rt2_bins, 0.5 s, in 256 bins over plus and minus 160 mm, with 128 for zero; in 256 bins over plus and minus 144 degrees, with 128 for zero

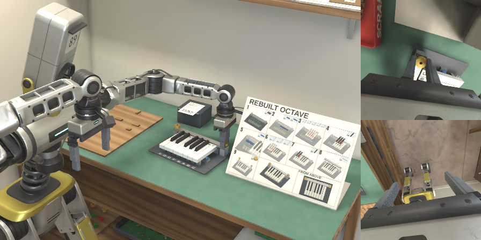R 322 -112 341, 0 0 -100, 0 -100 0, 110. L 386 591 62, 5 -1 -100, 3 -100 2, 23. Base. Camera 1097 -967 1033, -45 77 -46, 86 52 2

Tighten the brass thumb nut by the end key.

0 128 128 128 128 128 128 0 128 128 128 131 129 71 254 128 128 128
